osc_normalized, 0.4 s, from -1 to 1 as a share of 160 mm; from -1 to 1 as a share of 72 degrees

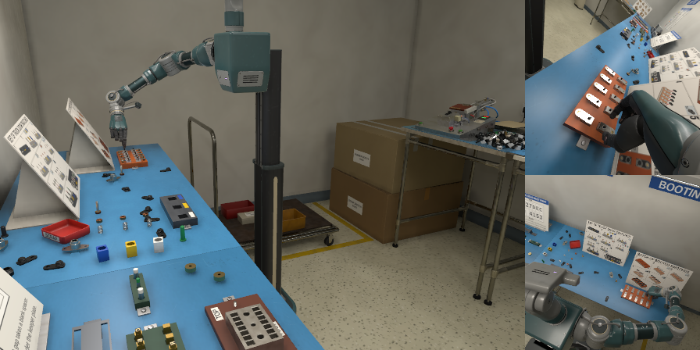R 464 -407 960, 1 0 -100, 3 100 0, 16, tips 15 25 124, 15 69 126, 6 43 74, -10 41 66, -21 39 59. Base. Camera 615 1511 1389, -39 -87 -30, -91 41 1

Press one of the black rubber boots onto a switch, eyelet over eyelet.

[0.023, 0.075, 0.205, -0.005, -0.012, 0.000, 0.77, 0.005, 0.036, 0.000, 0.007, -0.035, -0.006, 0.000, 0.000, 0.000, 0.000, 0.000, 0.000, -0.002, 0.000, -0.007, 0.000, 0.000, 0.000]
